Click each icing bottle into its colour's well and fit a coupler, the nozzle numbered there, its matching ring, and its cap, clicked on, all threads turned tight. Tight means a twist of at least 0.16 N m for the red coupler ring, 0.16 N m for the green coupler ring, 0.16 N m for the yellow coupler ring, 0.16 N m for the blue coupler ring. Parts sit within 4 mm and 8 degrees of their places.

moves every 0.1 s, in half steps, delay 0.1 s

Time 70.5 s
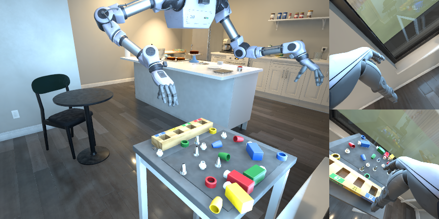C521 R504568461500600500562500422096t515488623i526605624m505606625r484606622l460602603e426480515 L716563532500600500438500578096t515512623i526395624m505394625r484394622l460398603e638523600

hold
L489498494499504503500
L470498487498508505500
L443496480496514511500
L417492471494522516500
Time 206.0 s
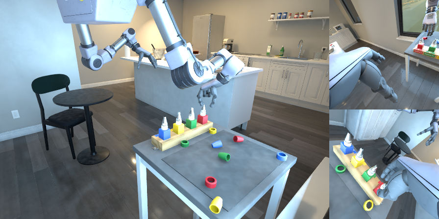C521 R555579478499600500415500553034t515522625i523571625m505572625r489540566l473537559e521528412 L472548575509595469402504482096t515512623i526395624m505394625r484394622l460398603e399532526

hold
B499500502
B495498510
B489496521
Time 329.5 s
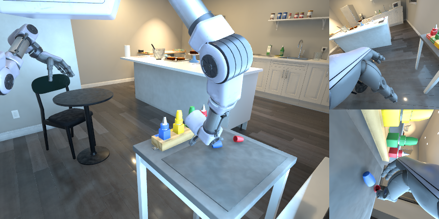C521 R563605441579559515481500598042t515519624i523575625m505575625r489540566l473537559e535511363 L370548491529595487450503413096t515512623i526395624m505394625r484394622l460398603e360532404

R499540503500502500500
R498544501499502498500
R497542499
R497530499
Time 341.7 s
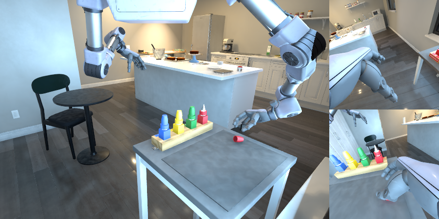C521 R593602454428566477470500595042t515519624i523575625m505575626r489540566l473538559e607508405 L458548550524595479427503431096t515512623i526395624m505394625r484394622l460398603e423532470

R502518499
hold
hold
hold
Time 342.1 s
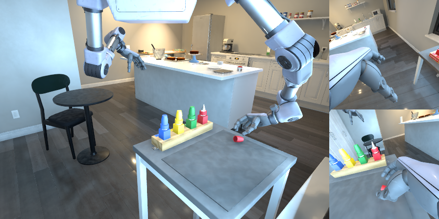C521 R593604454428566478471500596042t515519624i523575625m505575626r489540566l473538559e605510407 L458548550524595479427503432096t515512623i526395624m505394625r484394622l460398603e423532470

R500522500
R502546499502500499500
R499554503
R499548503
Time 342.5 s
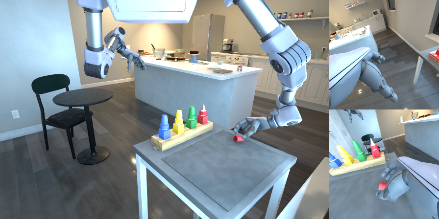C521 R593612454428566479471499596042t515519624i523575625m505575626r489540566l473538559e601517414 L458548550524595479427503431096t515512623i526395624m505394625r484394622l460398603e423532470

R500528500
R499512498
hold
hold
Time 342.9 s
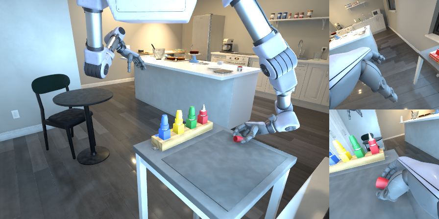C521 R593616454428566478471500596042t515519624i523575625m505575626r489540566l473538559e599519419 L458548550524595479427503432096t515512623i526395624m505394625r484394622l460398603e423532470

Rt500502500i500499500m500498500
Rt500505500i500496500m500494500
Rt500505500
Rt500505500i500496500m500494500
Rt500504500i500496500m500494500
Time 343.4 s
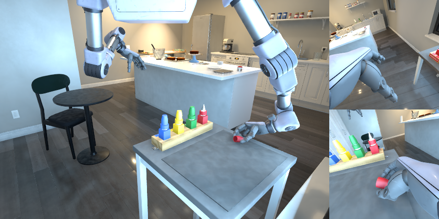C521 R593616454428566478471500596033t515523624i523572625m505570626r489540566l473538559e599519419 L458548550524595479427503431096t515512623i526395624m505394625r484394622l460398603e423532470

Rt500504500i500496500m500494500
Rt500499500i500496500m500499499
Rt500499500i500496500m500500499
Ri500496500
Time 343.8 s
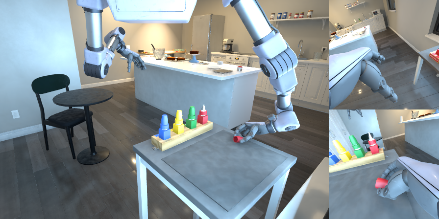C521 R593616454428566478471500596028t515524625i522567625m505567626r489540566l473538559e599519419 L458548550524595479427503431096t515512623i526395624m505394625r484394622l460398603e423532470

Ri500495500
Rt500508498i500498499m500497499
Rt501515496i500496498m500494498r500500497l500500498
R500498500t502520495i500494498m500492497
